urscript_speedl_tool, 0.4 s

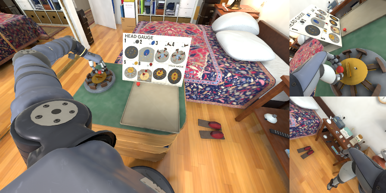R 476 260 163, 0 100 0, 97 0 23, 96, tips 15 -12 123, 21 106 124, 4 106 125, -13 107 122, -28 104 102. L -313 486 632, -1 100 -1, -99 -1 -17, 22, tips 15 -27 124, 24 -64 126, 6 -65 125, -10 -43 56, -22 -42 51. Base. Camera 554, 0 77 64, 100 0 0

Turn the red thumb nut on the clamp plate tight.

speedl(in_tool([0.000, 0.000, 0.000, 0.00, 0.00, 0.00]), a=5) # right
rq_move(0) # right
set_thumb([0.000, 0.000, 0.000]) # right
set_index([0.000, 0.000, 0.000]) # right
set_middle([0.000, 0.000, 0.000]) # right
set_ring([0.000, 0.000, 0.000]) # right
set_little([0.000, 0.000, 0.000]) # right
speedl(in_tool([0.000, 0.001, 0.002, 0.00, 0.00, -1.59]), a=5) # left
rq_move(173) # left
set_thumb([0.000, 0.007, 0.000]) # left
set_index([-0.001, -0.010, 0.000]) # left
set_middle([0.000, -0.007, 0.000]) # left
set_ring([0.000, 0.004, 0.014]) # left
set_little([-0.001, 0.004, 0.011]) # left
set_base([0.000, 0.000, 0.000])
